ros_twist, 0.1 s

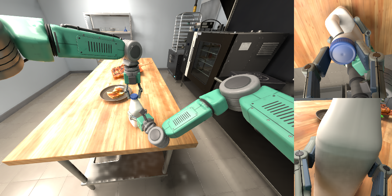R 560 2 94, 90 43 -9, 43 -90 -1, 70. L 562 3 198, 0 0 -100, 0 -100 0, 40. Base. Camera 132 -12 485, 81 -10 -58, -12 -99 0

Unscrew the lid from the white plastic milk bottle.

right_twist: {linear: {x: 0.000, y: 0.000, z: 0.000}, angular: {x: 0.00, y: 0.00, z: 0.00}}
right_gripper: {position: 0.060}
left_twist: {linear: {x: -0.002, y: 0.004, z: 0.001}, angular: {x: 0.01, y: -0.04, z: 2.05}}
left_gripper: {position: 0.031}
cmd_vel: {linear: {x: 0.000, y: 0.000}, angular: {z: 0.00}}
